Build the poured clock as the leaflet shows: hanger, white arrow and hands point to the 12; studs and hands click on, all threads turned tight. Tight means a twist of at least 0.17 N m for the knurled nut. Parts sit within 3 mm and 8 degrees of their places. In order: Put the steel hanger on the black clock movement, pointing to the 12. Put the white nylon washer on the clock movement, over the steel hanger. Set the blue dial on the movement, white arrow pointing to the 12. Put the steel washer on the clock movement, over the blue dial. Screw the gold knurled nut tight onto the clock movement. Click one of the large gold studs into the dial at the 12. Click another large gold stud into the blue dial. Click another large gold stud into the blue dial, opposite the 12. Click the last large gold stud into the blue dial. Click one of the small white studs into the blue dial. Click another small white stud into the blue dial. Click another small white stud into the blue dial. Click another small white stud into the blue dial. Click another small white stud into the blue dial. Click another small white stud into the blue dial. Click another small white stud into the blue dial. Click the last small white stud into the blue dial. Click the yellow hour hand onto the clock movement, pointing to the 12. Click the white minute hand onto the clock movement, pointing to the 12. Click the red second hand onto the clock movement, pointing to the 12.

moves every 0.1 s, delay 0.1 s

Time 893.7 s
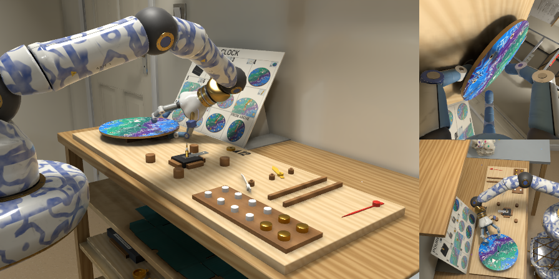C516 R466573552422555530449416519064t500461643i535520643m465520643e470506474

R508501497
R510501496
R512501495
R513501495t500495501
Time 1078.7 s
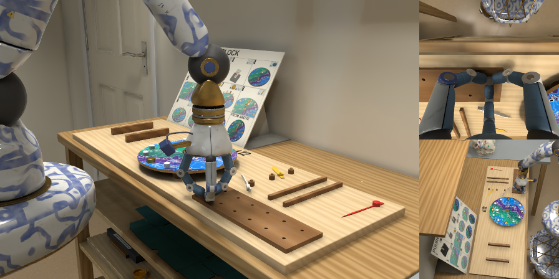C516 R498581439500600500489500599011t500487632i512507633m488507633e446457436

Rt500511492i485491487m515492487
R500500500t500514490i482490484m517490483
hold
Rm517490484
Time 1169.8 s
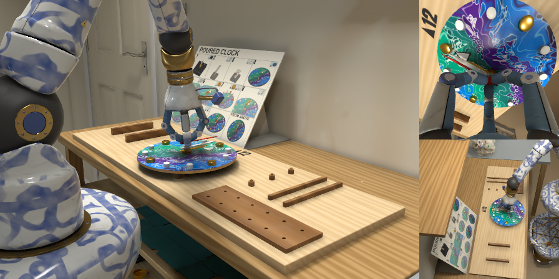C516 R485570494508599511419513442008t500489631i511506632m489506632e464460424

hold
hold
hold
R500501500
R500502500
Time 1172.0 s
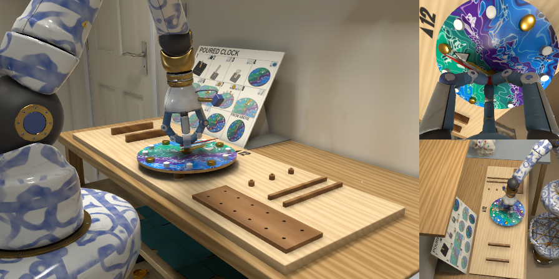C516 R485571494508599511419513442008t500489632i511507632m489506632e465460425

R500499500t500498500i502501500m498501500
R500494500t500497500m498501499
R501487500t500497500i502502499m498502499
R502475499500501501500t500491500i507504500m493504500
R505464498499500501500t500486502i511507500m489507501
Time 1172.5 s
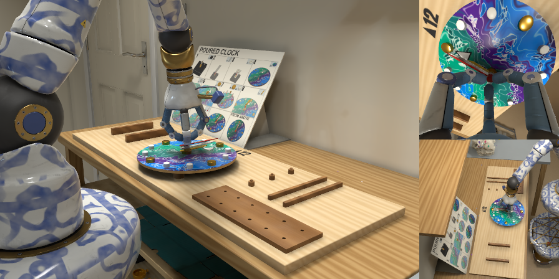C516 R485569494508599511419513442014t500486632i513508632m487507632e464459423

R511455496496500503500t500484502i515508503m485509504
R516452494493500505500t500485506i514508507m486508507
R518458493492500506500
R515468493493500505500t500495504
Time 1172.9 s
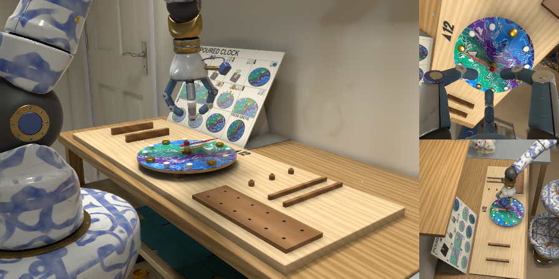C516 R489551492504600506419507442048t500468635i528516636m472516636e462456418

R509483496
hold
R501500500
hold
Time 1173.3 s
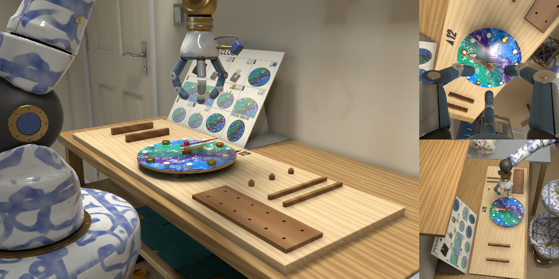C516 R493542490500600500418500442058t500463639i532519639m468519639e464456417

Rt500499500
hold
hold
hold
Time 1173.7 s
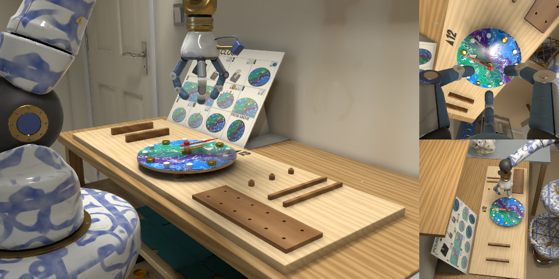C516 R493542490500600500418500442059t500463639i532519639m468519639e464457418

hold
hold
hold
hold
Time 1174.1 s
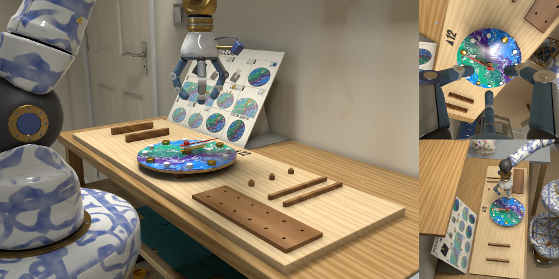C516 R493542490500600500418500442059t500462639i532519639m468519639e464457418

done
